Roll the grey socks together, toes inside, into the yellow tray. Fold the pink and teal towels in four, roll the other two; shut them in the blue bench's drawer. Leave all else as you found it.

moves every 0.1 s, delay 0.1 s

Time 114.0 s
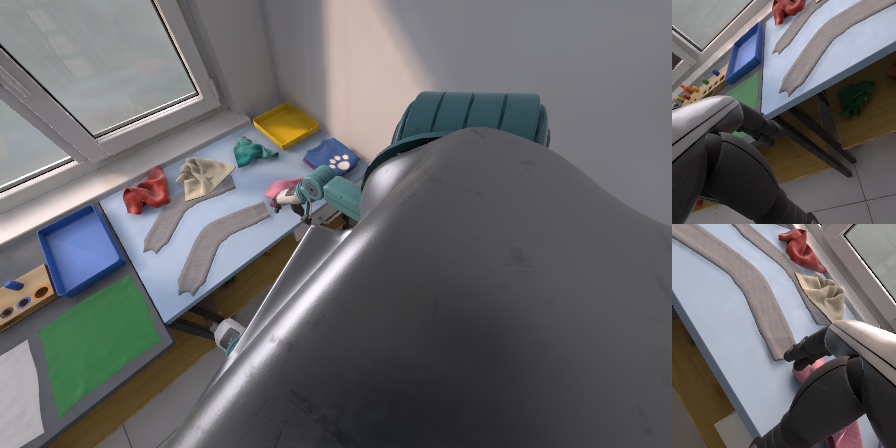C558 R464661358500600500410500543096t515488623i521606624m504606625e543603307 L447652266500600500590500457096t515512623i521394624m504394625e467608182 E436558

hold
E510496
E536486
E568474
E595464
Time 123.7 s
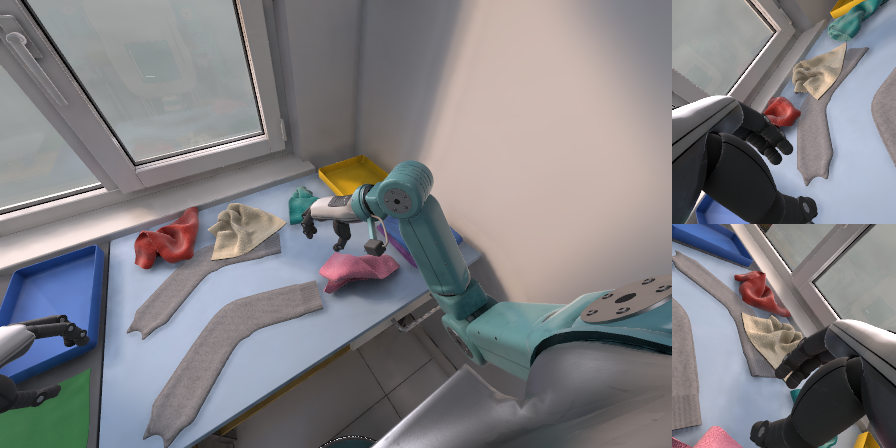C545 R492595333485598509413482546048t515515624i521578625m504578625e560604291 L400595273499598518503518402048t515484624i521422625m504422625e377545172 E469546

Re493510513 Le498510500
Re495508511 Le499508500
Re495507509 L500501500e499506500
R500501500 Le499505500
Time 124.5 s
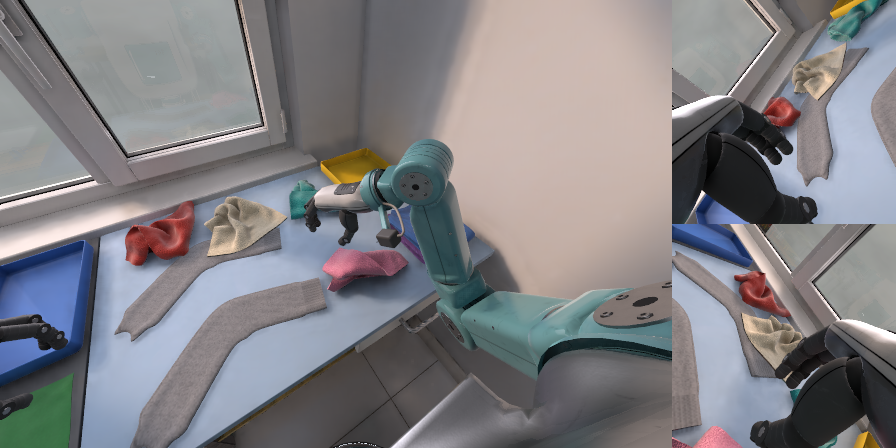C545 R495586329484598509413482546048t515515624i521578625m504578625e558601295 L402586269499598518503518402048t515484624i521422625m504422625e378541168 E469546

hold
hold
hold
E503500
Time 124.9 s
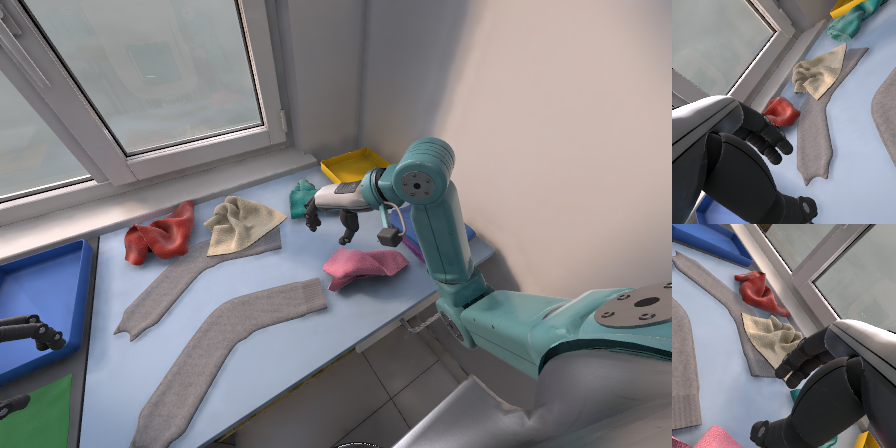C545 R495585329485598509413482546048t515515624i521578625m504578625e558601296 L402586269499598518503518402048t515484624i521422625m504422625e378541168 E469546

E521498
E551496
E581493
E598491
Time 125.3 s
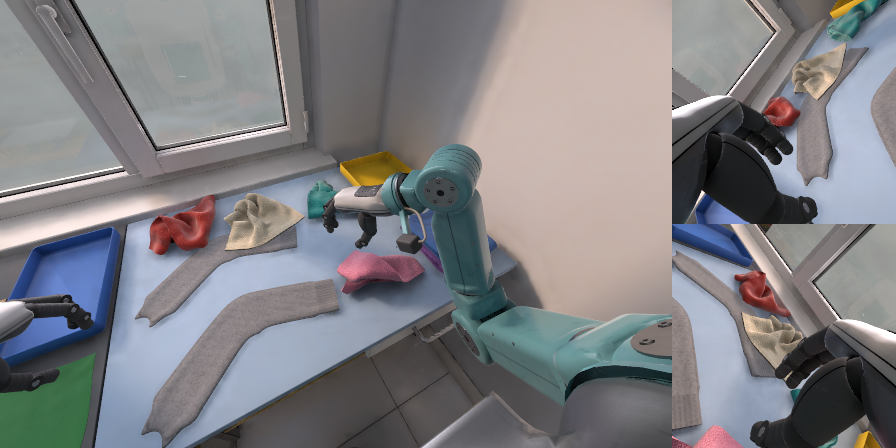C545 R508586329486598510420482557048t515515624i521578625m504578625e566602287 L408586281502598517491518402048t515484624i521422625m504422625e372541183 E476545

E596491
E574493
hold
hold
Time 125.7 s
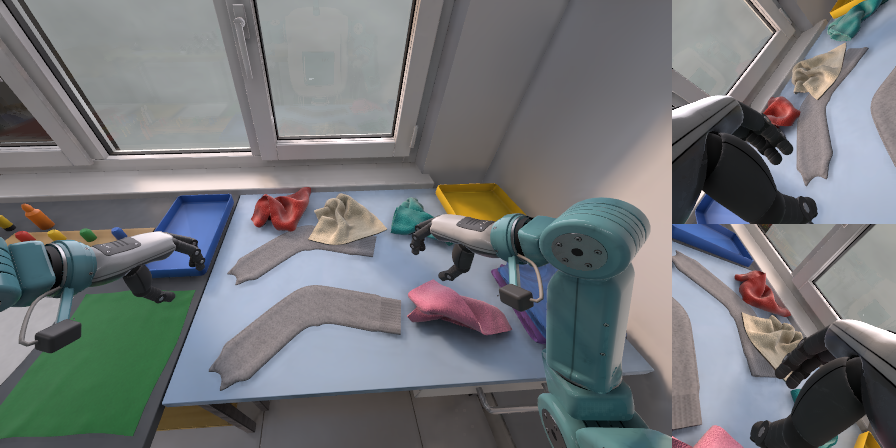C543 R542587319490598515445482582048t515515624i521578625m504578625e583602259 L432587308508598516457518411048t515484624i521422625m504422625e364542230 E496543

hold
hold
hold
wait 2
R496504507499497499500t500501500e507496503 L502504506499502501500
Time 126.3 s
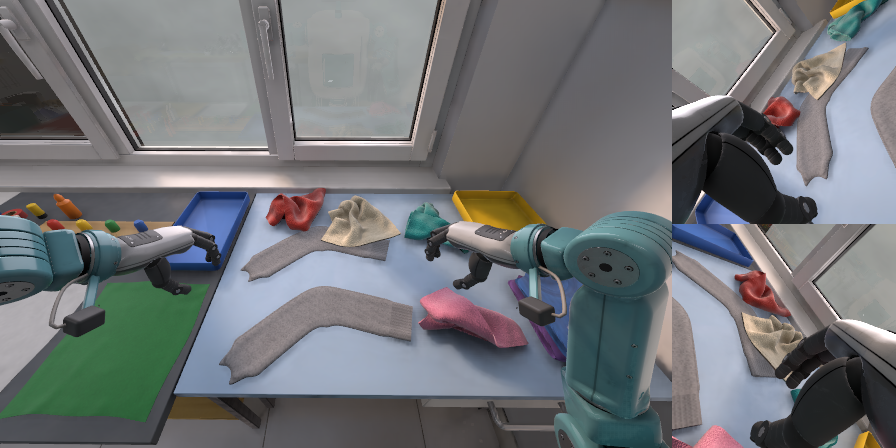C543 R548587315491598515450482585048t515515624i521578625m504578625e584602254 L438587313509598515451518414048t515484624i521422625m504422625e364542239 E500543

R492508515499493499500t500507500i500496500m500498500e512492507 L506508513499504501500
R487513524498489498500t500503500i500498500e507491512 L509513521498506502500
R484516529498487497500t500505500i500496500m500498500 L511517526497507502500
R482517532498485497500t500499500i500499500 L512518529497508503500
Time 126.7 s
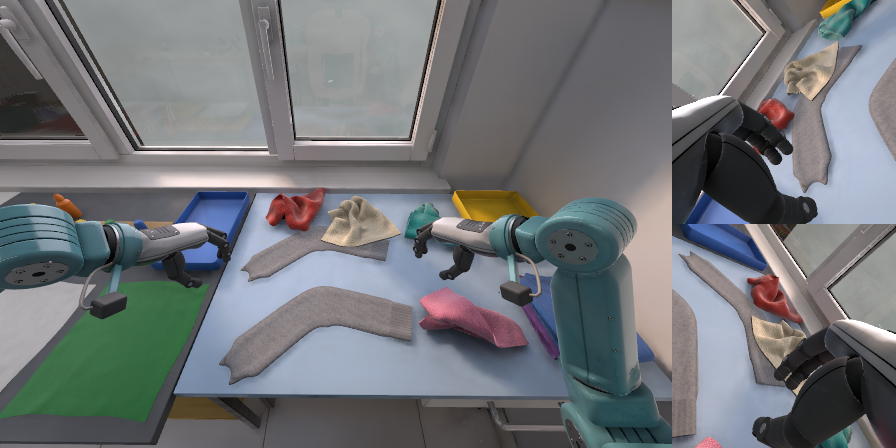C543 R544591323492599512440486579042t516519624i521576625m504577625e587600257 L440591319508599512446514417048t515484624i521422625m504422625e366545245 E500543

R482518532498485497500m500499500 L513518530497508503500
R482517533498485497500 L513518530497508503500
R481517533498484498500 L513518529497508502500
R481517533498484498500 L513518529498508502500
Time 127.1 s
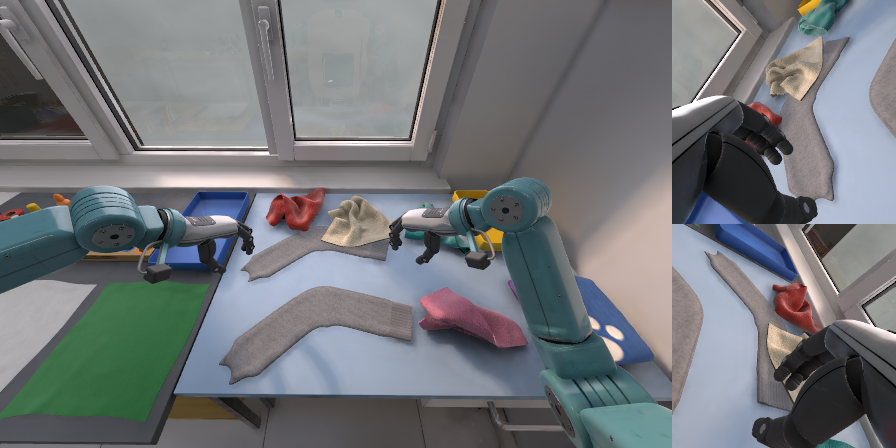C543 R536598336495600507424492564042t515519624i521575625m504576625e583595267 L446599331505600506435508424048t515484624i521422625m504422625e373551260 E500543

R481517532498485497500 L513517529498508503500
R481517532498485497500 L512518529497508503500
R481518532498485497500 L512519527497507502500
R483524528498486498500e481477524 L509525521498506502500
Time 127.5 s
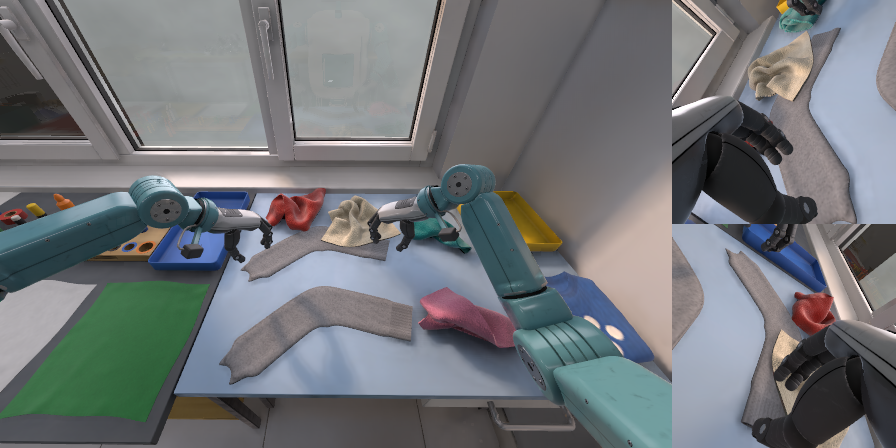C543 R529606350498600501411498546042t515518624i521575625m504576625e576587278 L451606343502600501427502432048t515484624i521422625m504422625e383556272 E500543

R486529522499489498500e484480518 L506529514
R493529513500494499500 L503526507500502501500
R497523505 L501519502
R499514500 L500511500
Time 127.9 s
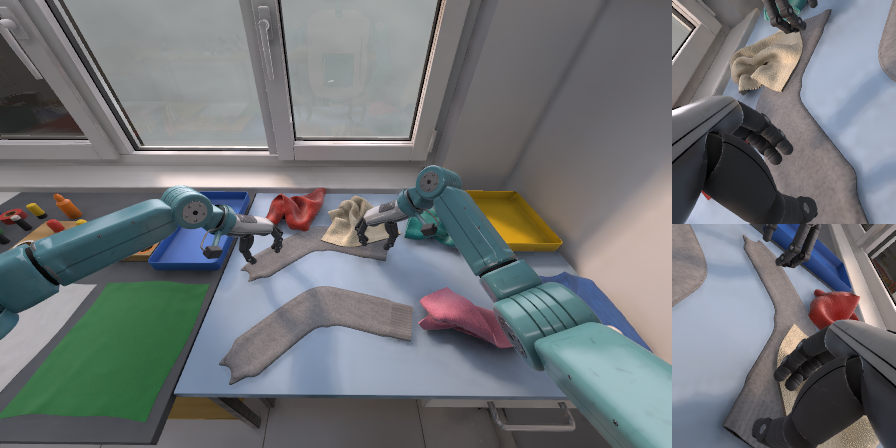C543 R524616357500600499406501534042t515518624i521575625m504576625e569579286 L453616348500600499423500436048t515484624i521422625m504422625e391561278 E500543

L499504500
hold
hold
hold
R500502500 L500502500
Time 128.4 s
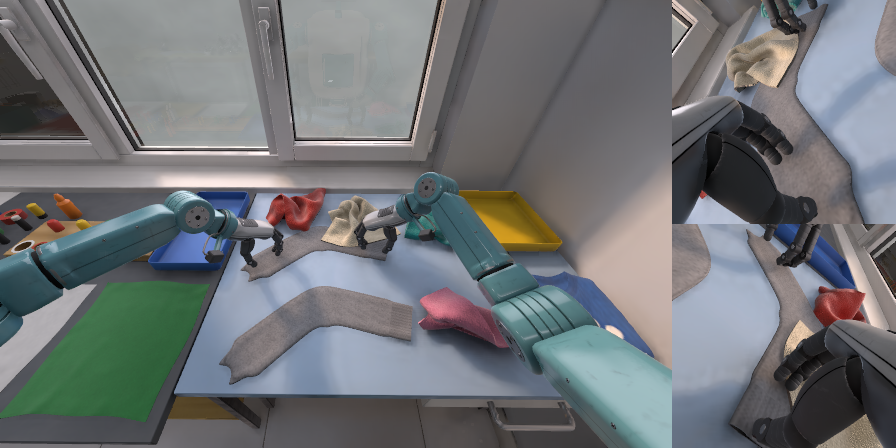C543 R524619357500600500406500534042t515518624i521575625m504576625e569580285 L453619348500600500423500436048t515484624i521422625m504422625e391562278 E500543

R500503500 L500503500
R500504500 L500504500
R500504500 L500504500
R500504500 L501504500
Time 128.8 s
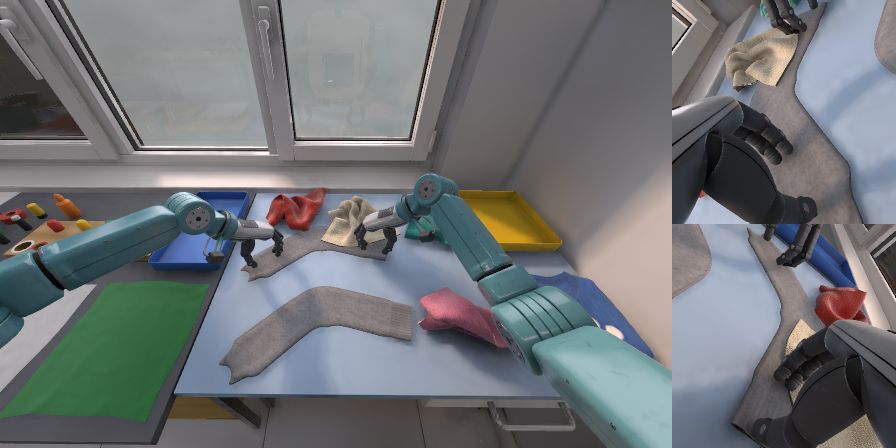C543 R524620357500600500406500534042t515518624i521575625m504576625e568580285 L453620348500600500423500436048t515484624i521422625m504422625e391562277 E500543

R500504500 L501504500
hold
hold
Rt500502500i500497500m500498501 Lt500497500i500503500m500502500
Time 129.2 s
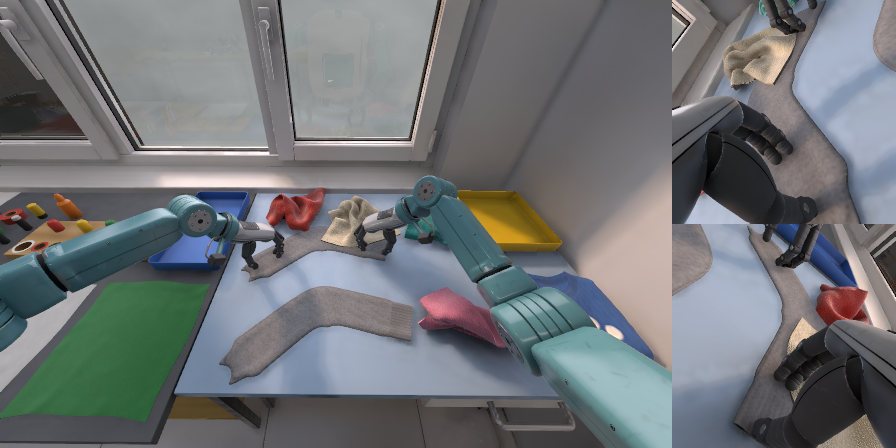C543 R524621358500600500406500534042t515518624i521575625m504575625e568581285 L453621349500600500423500436048t515484624i521422625m504422625e392563278 E500543

Rt500505500i500495500m500496501 Lt500495500i500505500m500505500
Ri500495500 Lt500495500
Rt500504500i500495500m500495500 Lt500496500i500505500m500505500
Rt500504500i500495500m500495500 Lt500496500i500505500m500505500
Rt500504500i500495500m500495500 L499501500i500505500
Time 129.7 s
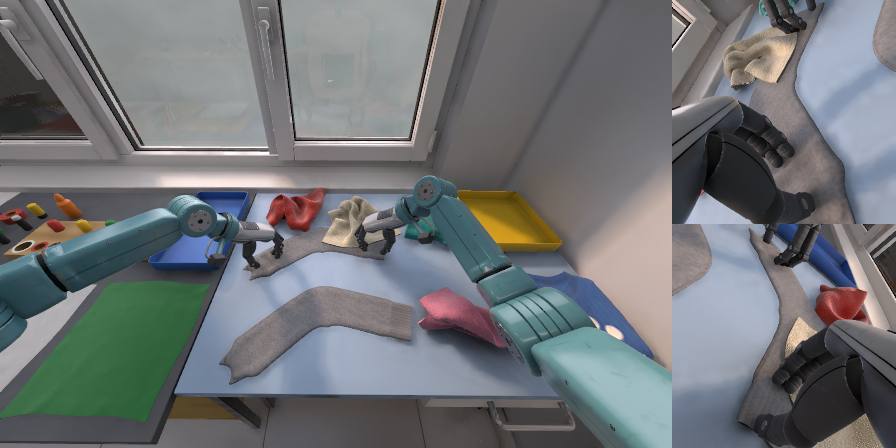C543 R524621358500600500406500534034t515522624i521570625m504572625e568581285 L453621349500600500423500436039t515480624i521426625m504426625e392563278 E500543

Rt500504500i500495500m500495500 Lt500496500i500505500m500505500
Rt500504500i500495500m500495500 Lt500496500i500505500m500505500
Rt500504500i500495500m500495500 Lt500496500i500505500
Rt500504500i500494500m500496500 Lt500496500i500506500m500505500
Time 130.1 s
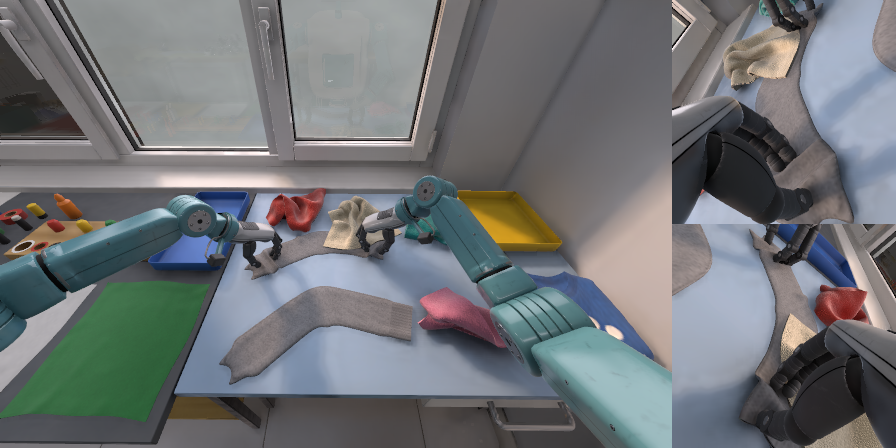C543 R524621357500600500406500534023t516527624i521564626m504565625e568581285 L453621348500600500423500436029t515476624i521432626m504432625e392563278 E500543

Rt500505500i500494500m500496500 Lt500496500i500506500m500505500
Rt500505500i500494500m500496501 Lt500496500i500506500m500505500
Rt500505500i500493499m500496500 Lt500496500i500507500m500505500
Rt500505500i500493499m500495500 Lt500496500i500507499m500505500
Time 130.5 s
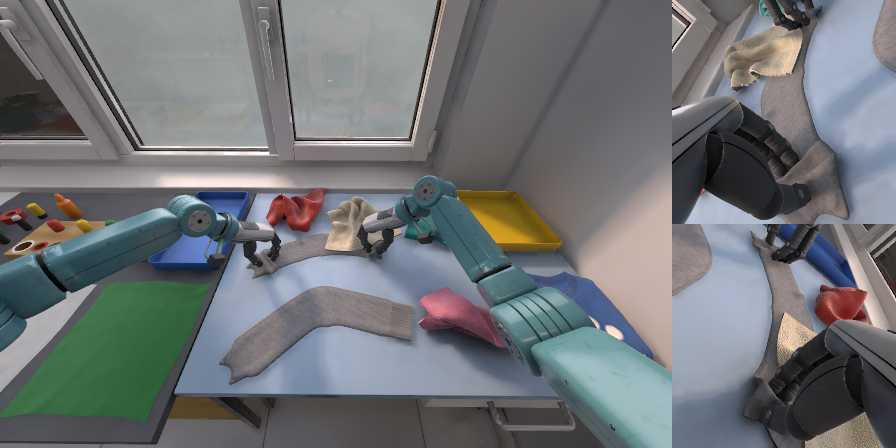C543 R524621357500600500406500534012t516532624i521558626m504561625e568581285 L453621349500600500423500436019t516471624i521437626m504438625e392563278 E500543

Rt500505500i500493499m500495500 Lt499496500i500508499m500505500
Rt500505500m500495500 Lt499495500i500508499m500506500
Rt500506500i500494499m500495500 Lt500495500m500506500
Rt500507500m500495500 Lt500495500i500506499m500506499
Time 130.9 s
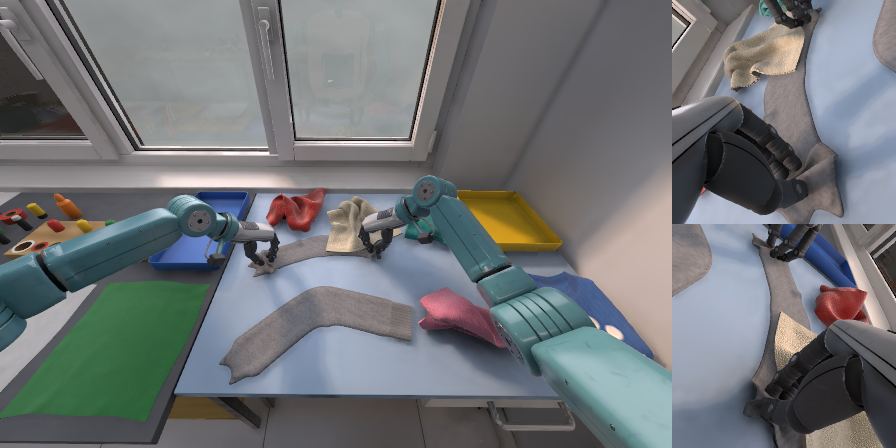C543 R524621357500600500406500534003t516536625i521552626m504556625e568581285 L453621349500600500423500436008t515467624i521445626m504443626e392563278 E500543

Rt500503499i499498499m500494500 Lt500495500i500506499m500506499
Ri499498499m500494499 Lt500494500m500506499
Rt500507498i499496499m500498499 Lt500493499m500506499
Rt501518495i499489496m500496497 Lt500494499i499502499m500502499
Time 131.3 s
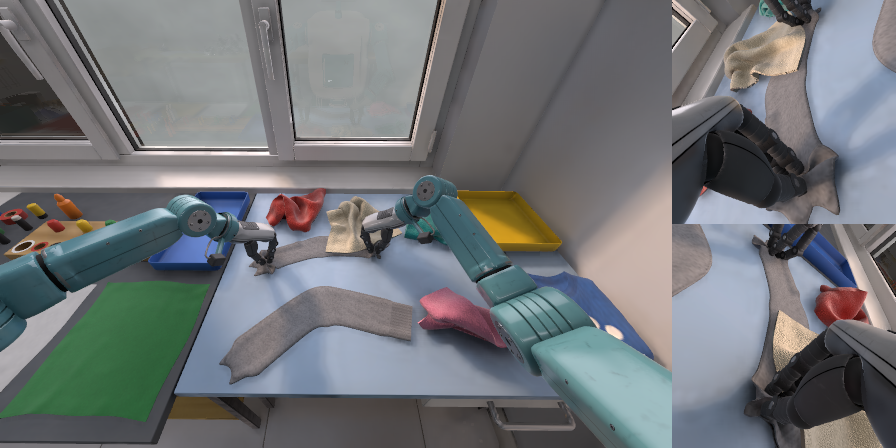C543 R524621357500600500406500534001t515536626i521553626m504551626e568581285 L453621349500600500423500436001t515464625i522449626m504447626e392563278 E500543

Rt502528489i498482492m500493495 Lt501484495i498510497m500506497
Rt504535484i497477489m501490494 Lt503473489i497517493m501510495
Lt504466484i497522490m501512494
hold
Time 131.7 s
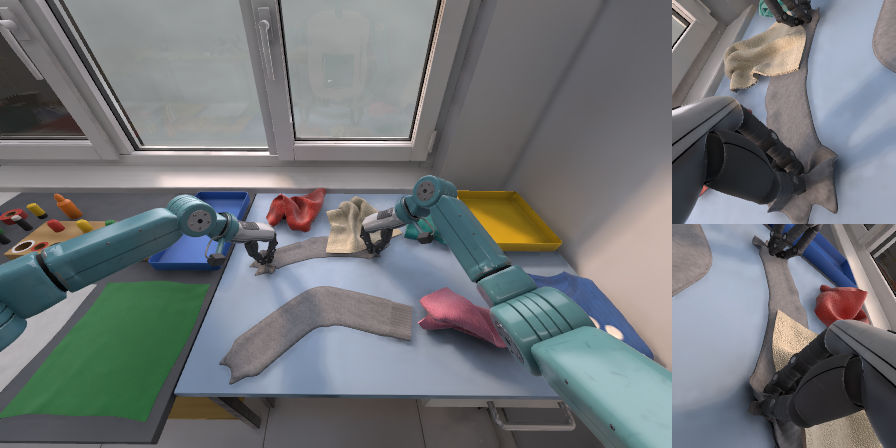C543 R524621357500600500406500534000t516538625i522552626m504552625e568581285 L453621348500600500423500436000t515462625i522449626m504449626e392563278 E500543

Lm500512494
hold
Lt506467485i497517491
L500502500t507476488
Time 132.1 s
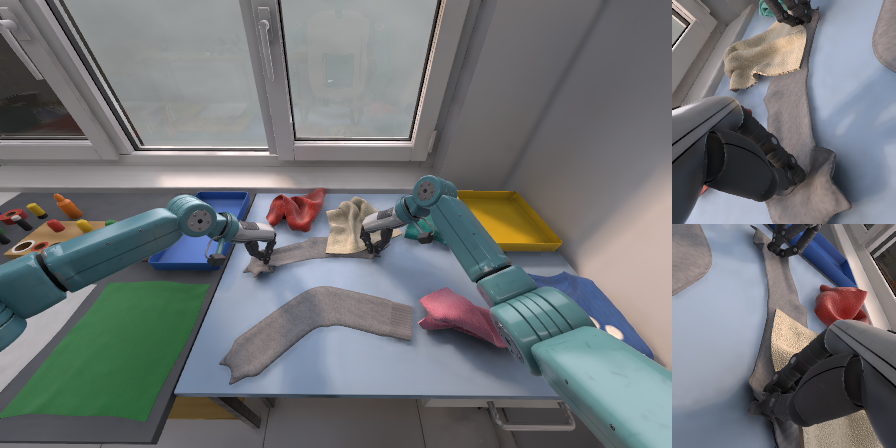C543 R524621358500600500406500534000t516539625i523552626m505552625e568581285 L453621348500600500423500436000t512452622i521457623m502452625e392563278 E500543

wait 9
L499503500
hold
hold
hold
hold
R501501496 L501500497
R500499492 L503498493
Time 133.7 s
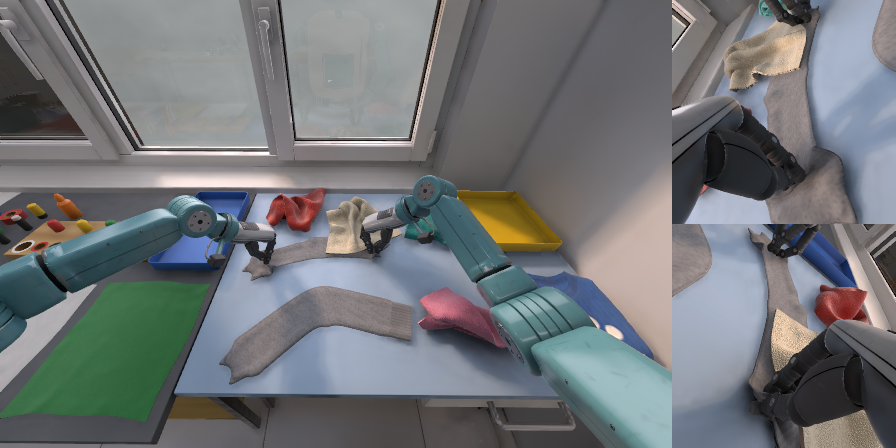C543 R524621358500600500406500534000t516539625i523552626m506552625e568581285 L453621348500600500423500436000t512452622i521457623m502452625e392563278 E500543

R500495487 L506493488
R499492483 L507490485i498515492
R499489481 L508487483
R499490482 L508488484e492492496
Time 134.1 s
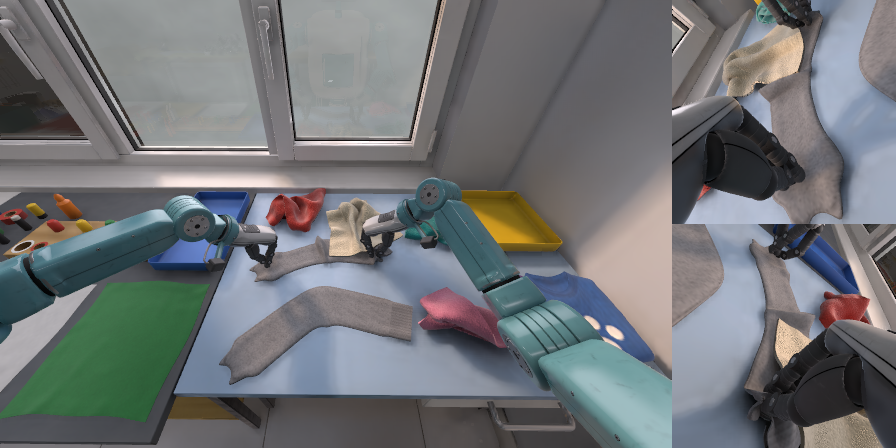C543 R524618351500600500406500534000t516539625i522552626m506552625e571584282 L456618343499600500423500436000t512452622i521456623m502452625e389562276 E500543

R499492485 L506490487
R499495490 L505494490t504505502i501495502m502498500
R499498494 L503497495i501493502
R499499498
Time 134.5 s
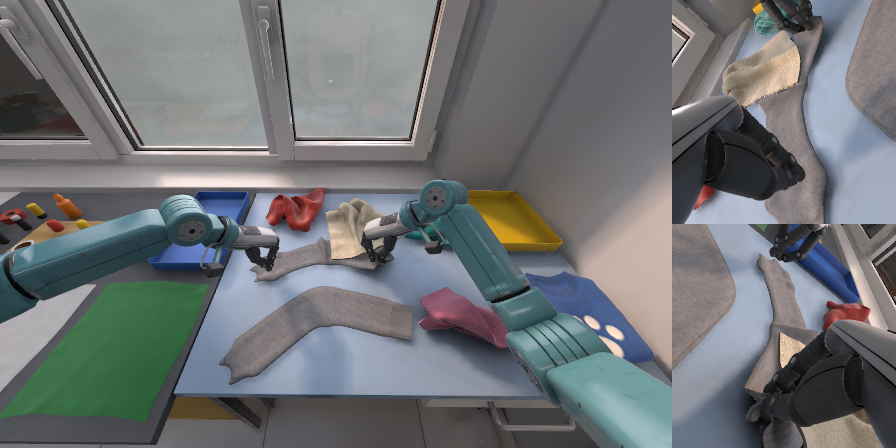C543 R523615346500600500406500534000t516539625i522552626m506552625e574587279 L458615338500600500423500436000t512453623i521454624m503450625e387560274 E500543

L500500500t504497499i499501499m501503498
Lt503498499i500500499m500502499
Lt502500500i501498501m500501500
Lt502504501i502495502m499500500
Lt501504501
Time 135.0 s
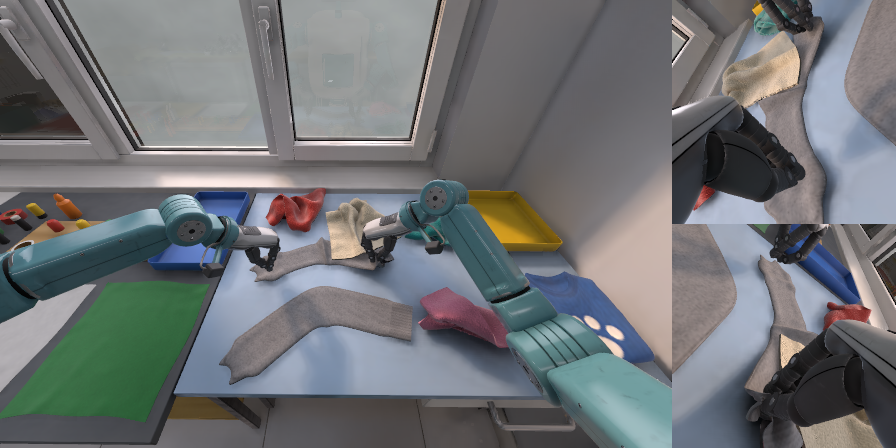C543 R523615345500600500406500534000t516539625i522552626m506552625e574587279 L458614338500600500423500436000t512453622i521454624m503449626e387560274 E500543

hold
Lt501504500i501496501
Li502496501m501499500
Lt500503500i502497501
Lt500501500m500499500
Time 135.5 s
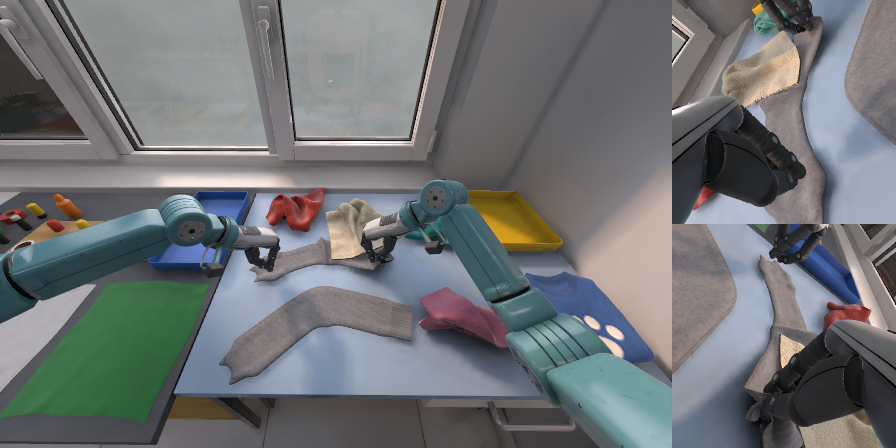C543 R523615345500600500406500534000t517539625i522552626m506552625e574587279 L458614338500600500423500436000t512454622i522454624m503449626e387560274 E500543

L500500501t500504501i502493503m500498501
L500500502500501500500t500517503i502482504m499487502
L501500503500502500500t499531503i503471503m499476502
L501500503500503500500t500534500i500467500m500469500
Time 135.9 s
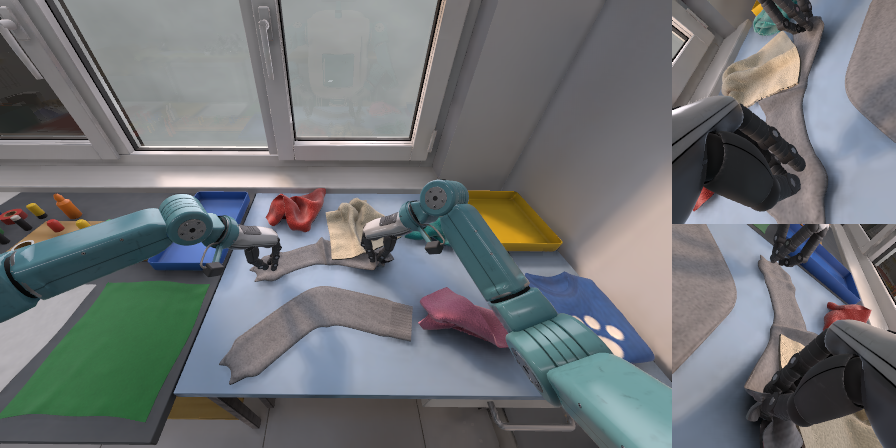C543 R523615345500600500406500534000t517539625i522552626m506552625e574587279 L458614338500600500423500436000t512459623i525446627m503444627e387560274 E500543

L500500503500503500500t501524499i499480499m501479498
L500500504500503500500t502512499i498489498m501488498
L501500504500503500500i497496498
L501501504500503500500i498498499m501499500
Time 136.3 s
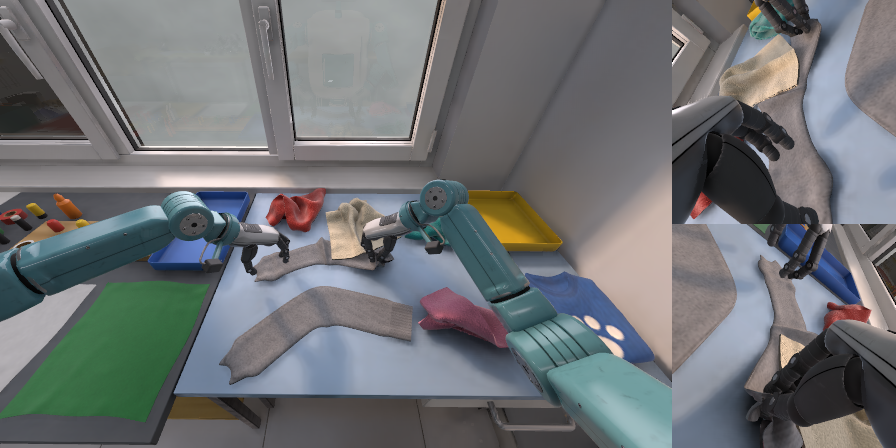C543 R523615345500600500406500534000t517539625i523552626m506552625e574587279 L458614340500600500420500440063t513492623i524415627m503414626e388560276 E500543

L500501503500503500500m501500499
L500500503500503500500t501499501i499500500
L500500503500503500500
L500500504t501499501i499501499m500501500
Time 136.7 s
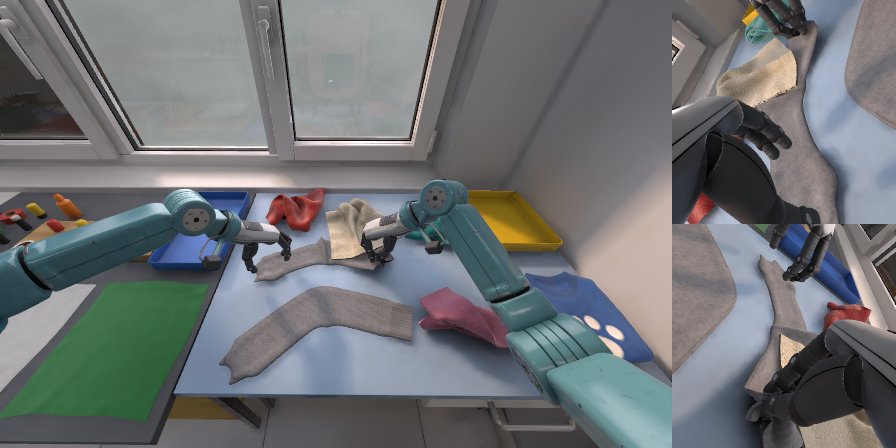C543 R523615345500600500406500534000t517539625i523552626m506552625e574587279 L458615341500600500417500444064t514493624i522414626m504414625e389560277 E500543

L500500504500502500500
L501500503500503500500
L501500503500503500500t501500500
L500501503500503500500
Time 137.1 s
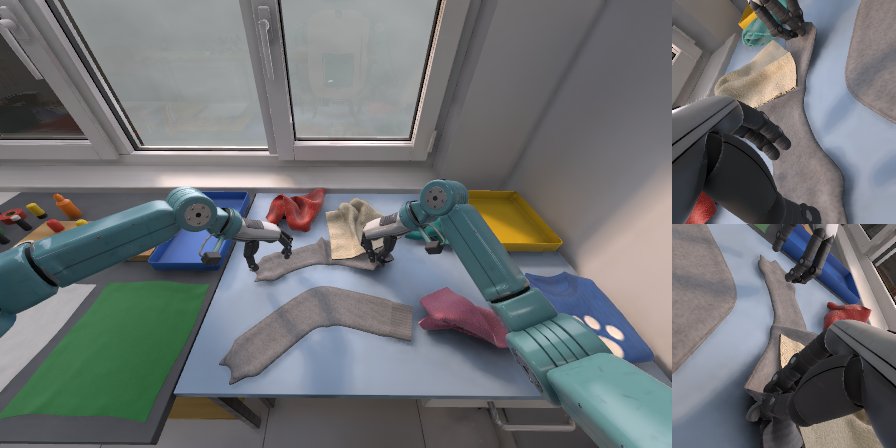C543 R523615345500600500406500534000t517539625i523552626m506552625e574587279 L459615342500600500415500447062t514492625i521415625m504415625e391560278 E500543

L500501503500503500500
L500501504500503500500
L501500504500503500500
L501500504500503500500
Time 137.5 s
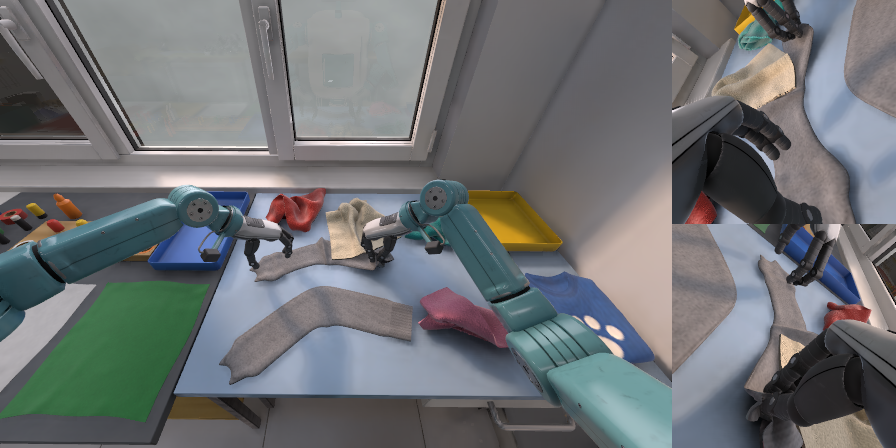C543 R523615345500600500406500534000t517539625i523552626m506552625e574587279 L459615344500600500413500451062t515492625i521415625m504415625e392560279 E500543

hold
L499500501501501500500
hold
L500500500500500500500
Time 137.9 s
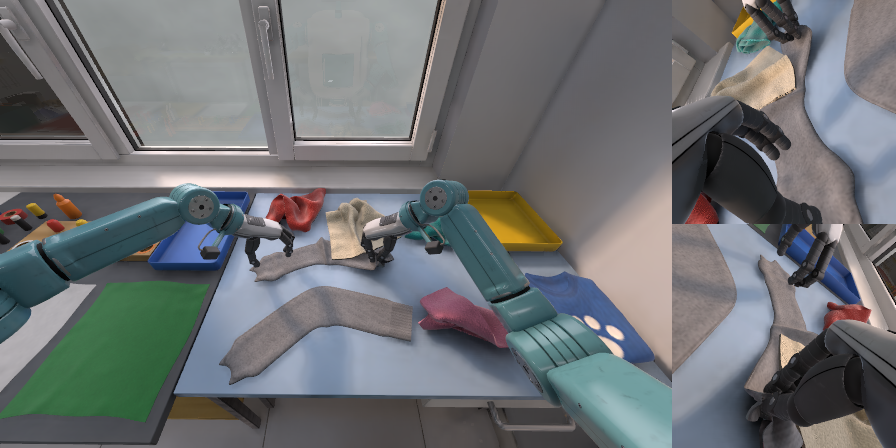C543 R523615345500600500406500534000t517539625i523552626m506552625e574587279 L459615345500600500412500453062t515492625i521415625m504415625e393561280 E500543

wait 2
L500502500
L500504500
L500507500
L500510500
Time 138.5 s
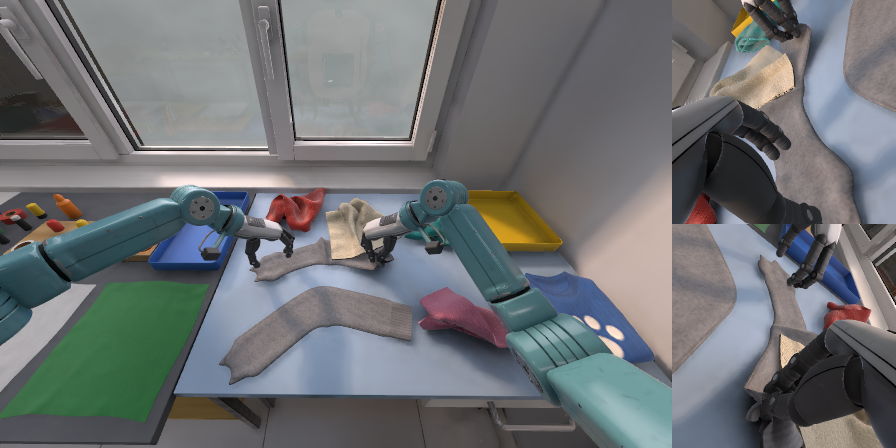C543 R523615345500600500406500534000t517539625i523552626m506552625e574587279 L459616345500600500412500453062t515492625i521415625m504415625e393561279 E500543

L500511500
L500510500
L500508500
L500506500
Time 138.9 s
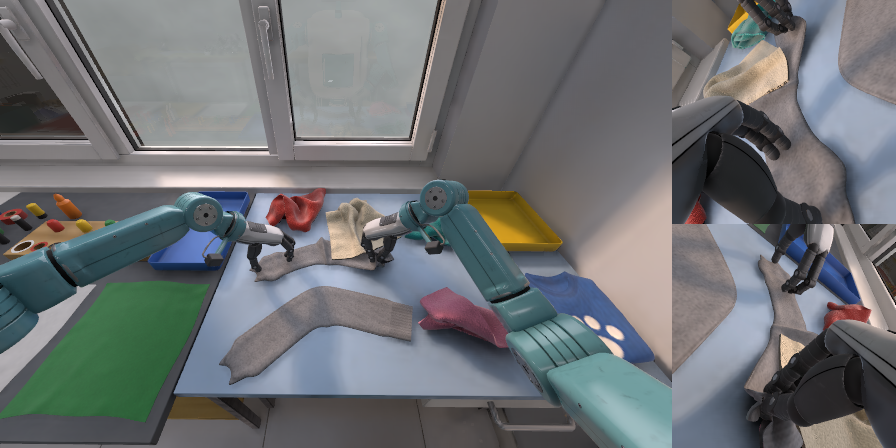C543 R523615345500600500406500534000t517539625i523552626m505552625e574587279 L459620345500600500412500453062t515492625i521415625m504415625e394563279 E500543

L500504500
hold
hold
L501501500t500496500i500506500m500505500
L501501501
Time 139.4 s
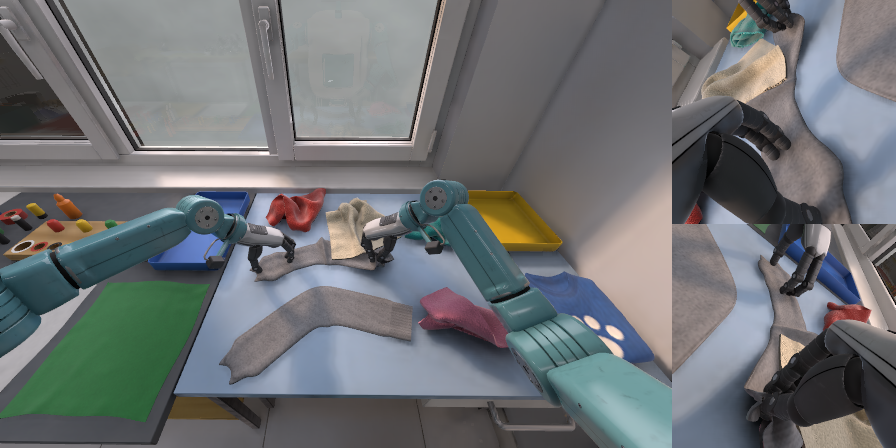C543 R523615346500600500406500534000t517539625i523552626m505552625e574587279 L459621345500600500412500453062t515492625i521415625m504415625e394564279 E500543

L502501501t500496500m500505500
L502501501t500496500i500505500m500505500
L502501501t500496500i500505500m500505500
L502501501t500496500i500505500m500505500
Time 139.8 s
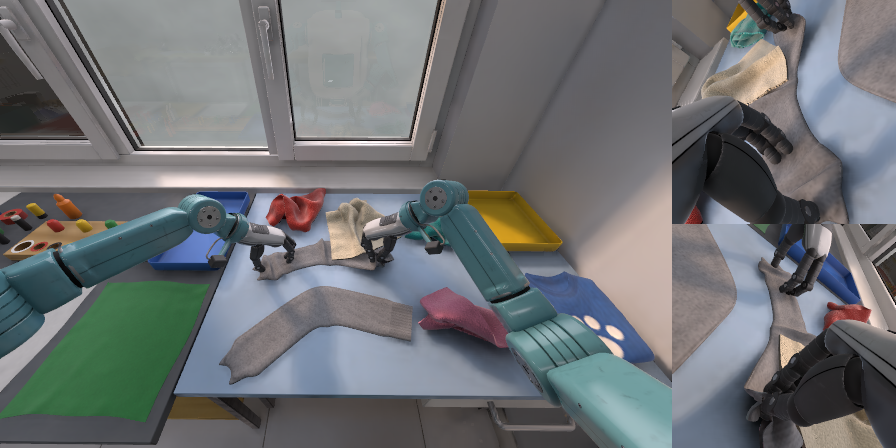C543 R523615345500600500406500534000t517539625i523552626m505552625e574587279 L460621345500600500412500453050t515487625i521422625m504422625e395564280 E500543

L502501501t500496500i500505500m500505500
L502501501t500496500i500505500m500505500
L502501502t500496500i500504500m500504500
L502501502t500495500i500504500m500504500
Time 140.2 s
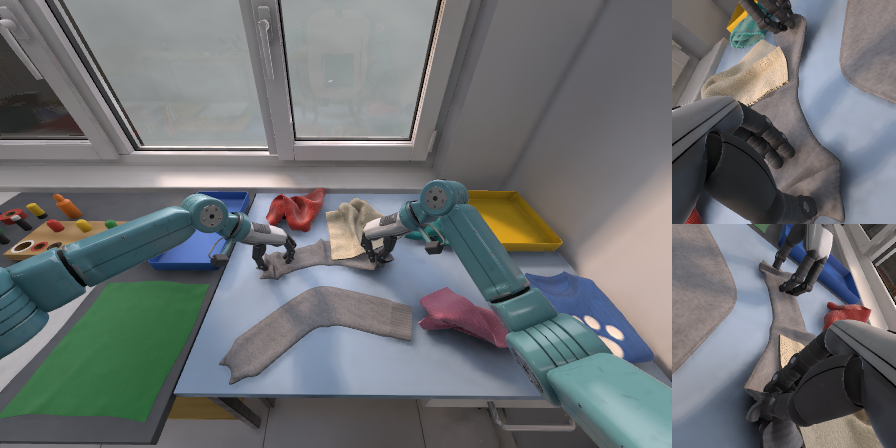C543 R523615346500600500406500534000t517539625i523552626m505552625e574587279 L461621346500600500412500453040t515483625i521428625m504428625e396564280 E500543

L502501501t500495499i500504500m500504500
L502501501t500495499i500504500m500504500
L503501501t500495500i500504500m500504500
L503501501i500504500m500504500
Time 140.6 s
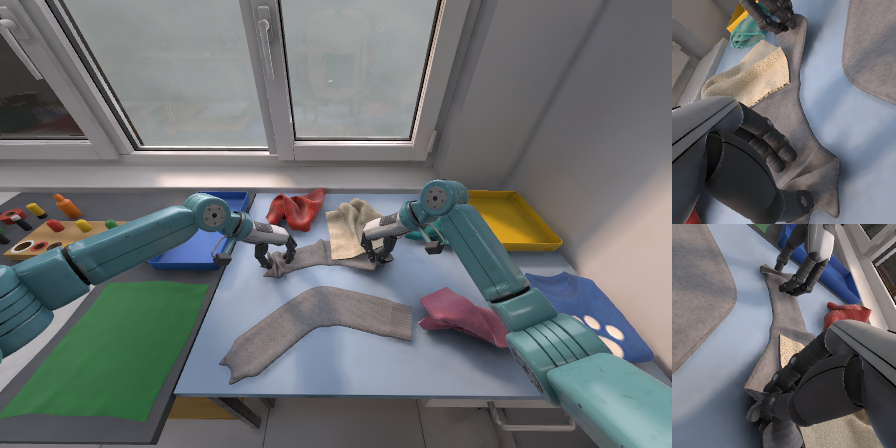C543 R523615345500600500406500534000t517539625i523552626m505552625e574587279 L462621346500600500412500453031t516478624i521432625m504432625e397564281 E500543

L502501501t500497500i500504500m500504500
L502501501t500496500i500504500m500504500
L502501501t500495500i500504500m500504500
L502501501i500504500m500504500
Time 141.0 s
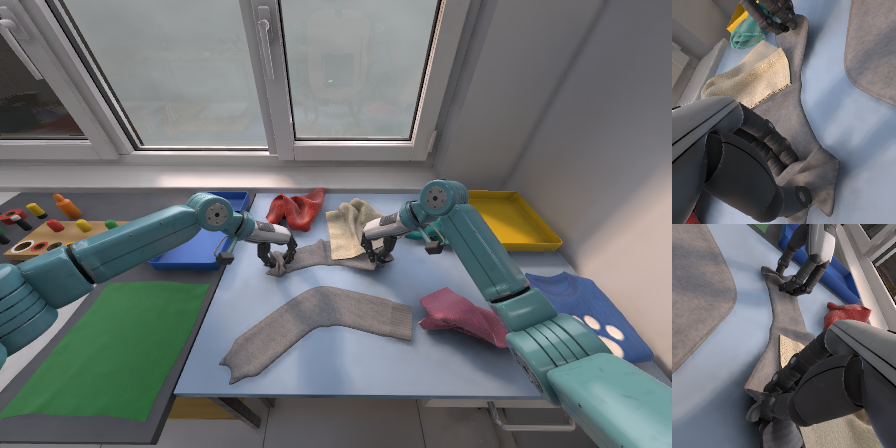C543 R523615345500600500406500534000t517539625i523552626m505552625e574587279 L463621347500600500412500453021t516473624i521437625m504438625e397564281 E500543

L502501502t499495500i500504500m500504500
L502501502t499495500i500504500m500504500
L502501501t500495500i500504500m500504500
L502501501t500495500i500504500m500504500
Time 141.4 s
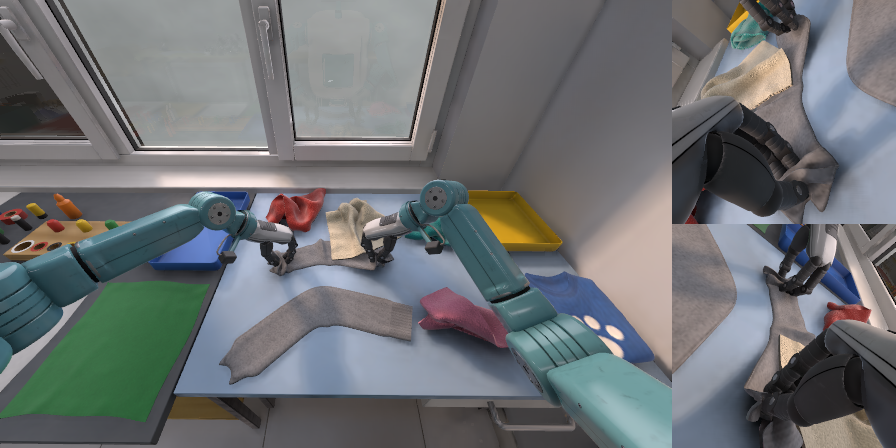C543 R523615346500600500406500534000t517539625i523552626m505552625e574587279 L464621348500600500412500453011t515468624i521442625m504443625e398564282 E500543

Lt500495500i500505500m500504500
Lt500494500i500505500m500505500
Lt500493499i500505500m500505500
Lt500494499i500506499m500505500
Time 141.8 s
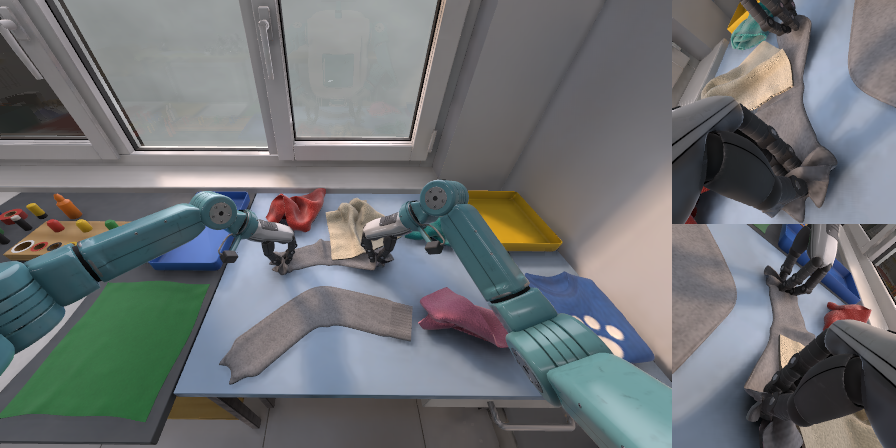C543 R523615346500600500406500534000t517539625i523552626m505552625e574587279 L464621348500600500412500453005t515466625i522446626m504446625e399564282 E500543

L500502500t500497499i500507499m500506500
Lt500492498i499504499m500502499
Lt501486496i498507497m501503498
Lt501480494i498510496m501505497
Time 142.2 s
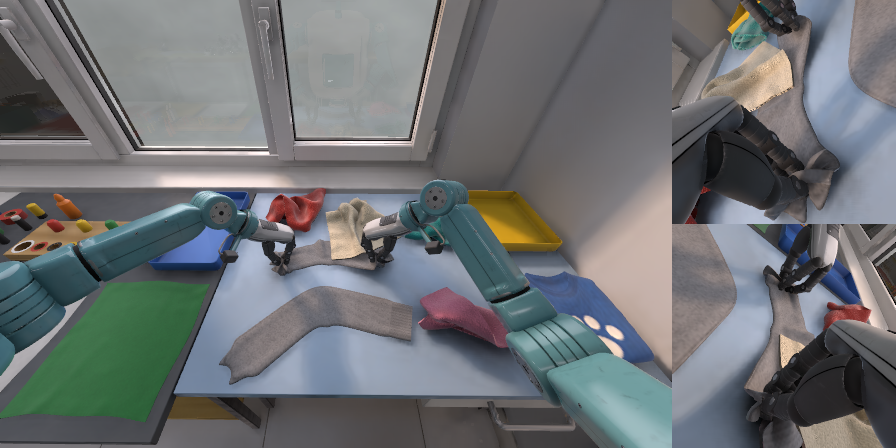C543 R523615346500600500406500534000t517539625i523552626m505552625e574587279 L464621348500600500412500453003t515467626i522449626m504449626e399564283 E500543

Lt501479494
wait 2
R500500500 L500501500t502479493i499510496
R500497499 L500497498m500506497
R500493498 L499491496e494492499
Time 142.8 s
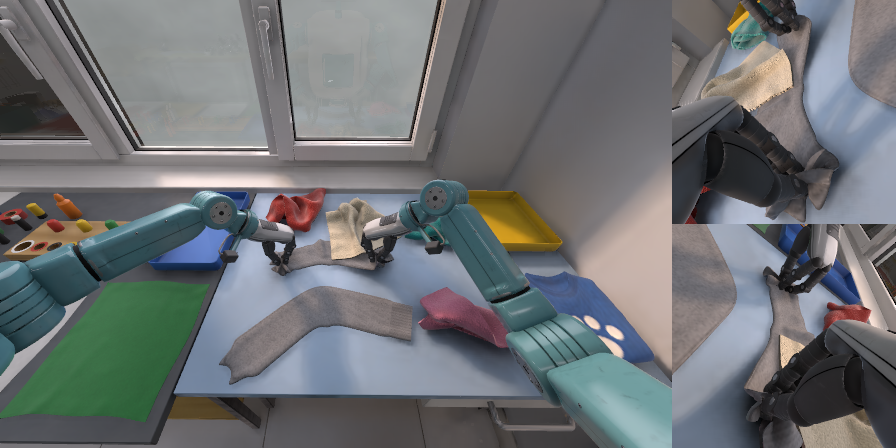C543 R523615345500600500406500534000t517539625i523552626m505552625e574587279 L464621348500600500412500453001t515466626i520450625m504450626e399564282 E500543

R500488497 L499482495500499500500
R500485495 L500476494500498500500
R500484494 L501474493500498500500
R501485494 L500474492
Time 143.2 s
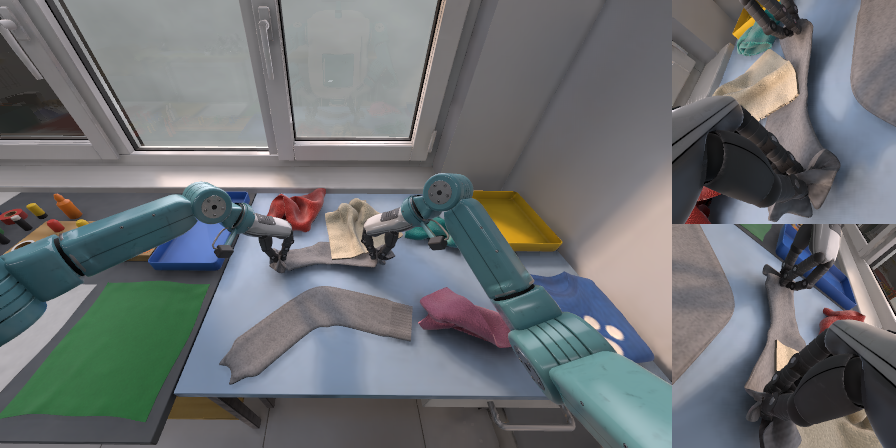C543 R523610344500600500406500534000t517539625i523552626m505552625e575587279 L464613345500600500413500451001t514466626i520450625m504450626e396560282 E500543

R501485493 L500477488500498500500
R500487490 L499481483
R500490487500499500500 L499487478500498500500
R500493485 L500492475499497500500
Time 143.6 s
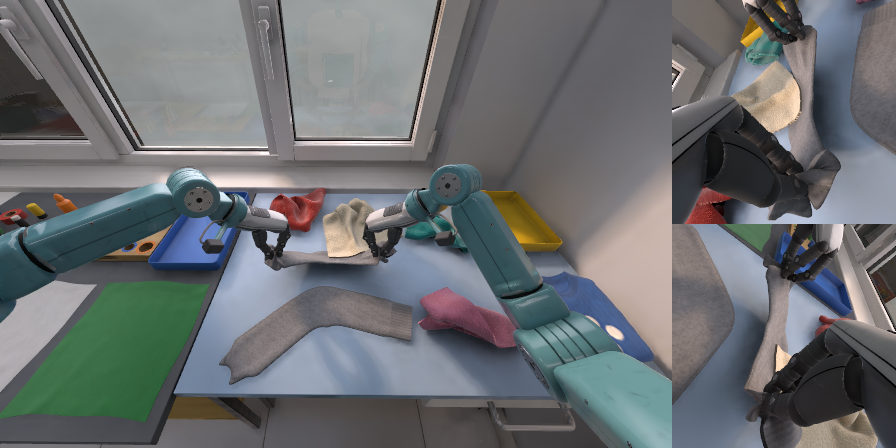C543 R523604341500600500406500534000t517539625i523552626m505552625e576586279 L464605341499600500414500449001t514466626i520450625m504450626e391556280 E500543

R500495484500499500500 L500496474499497500500
R500497483499498500500 L499496474500497500500
R500498483 L499496474500497499500
R500497484500499500500 L500496475500497499500e488495489
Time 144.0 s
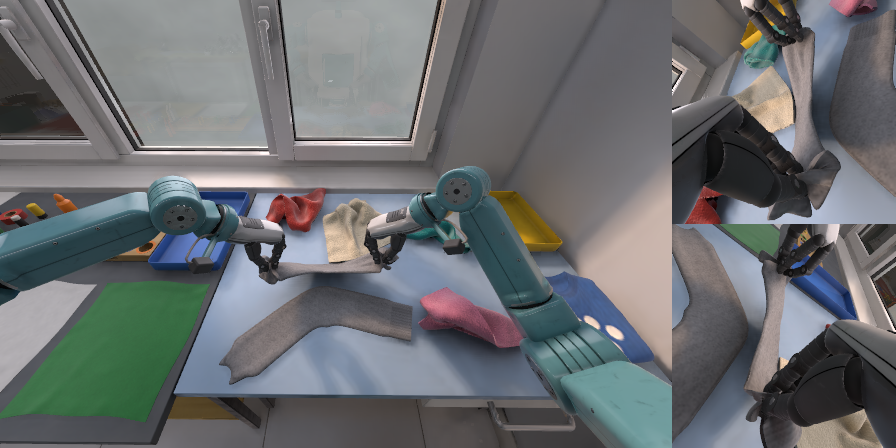C543 R523602333500600500405500532000t517539625i523552626m505552625e579588276 L464602328500600501416500445001t514466626i520450625m504450626e386555275 E500543

R500497487500499500500 L500497479499498500500
R500498490 L500497485
L500499492500499500500
L500500497
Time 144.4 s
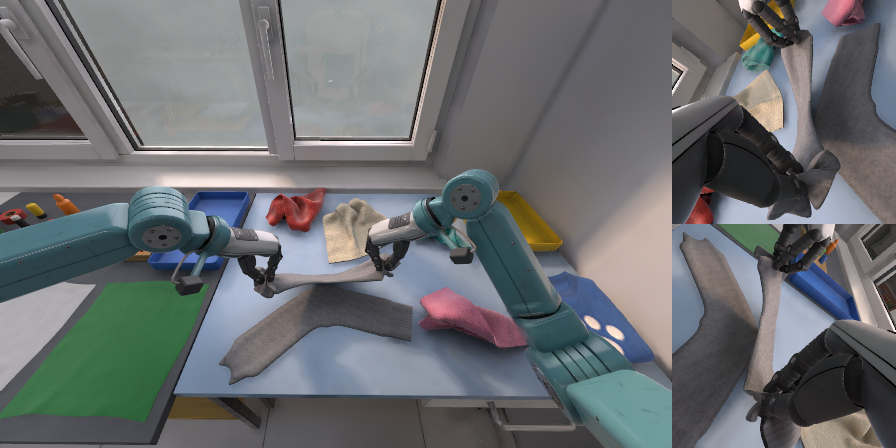C543 R523601328500600500405500531000t517539625i523552626m505552625e580590274 L464600320500600500418500443001t514466626i520450625m504450626e382554271 E500543

hold
hold
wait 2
R500501496 L500501497
R500503493500499500500 L500502492
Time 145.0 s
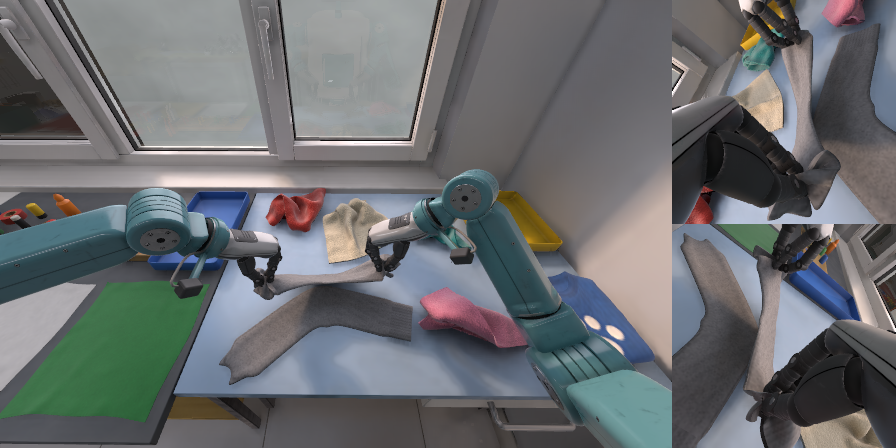C543 R523601328500600500405500531000t517539625i523552626m505552625e580590274 L464601320500600500418500442001t514466626i520450625m504450626e381554270 E500543

R500505489 L500504487500499500500
R500506486 L500506485
R500506485500499500500 L500506483499498500500
R500506485 L500507483
